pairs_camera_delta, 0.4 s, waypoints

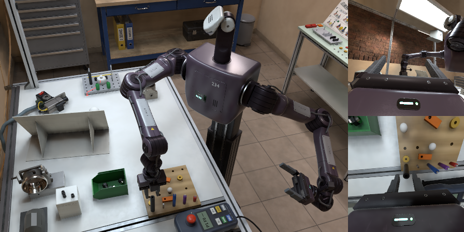R -92 328 1370, -3 76 65, 95 -17 24, 34. L 421 234 1226, -80 -50 -33, 9 -65 76, 110. Base. Camera 1282, 3 -76 -65

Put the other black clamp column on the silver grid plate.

R: position x=+0 y=+42 z=+35 rotation rx=+0.0 ry=+0.0 rz=+0.6 | L: position x=+0 y=+0 z=+0 rotation rx=-0.1 ry=+0.0 rz=+0.0 | base forward=+0 left=+0 turn_left=+0.0
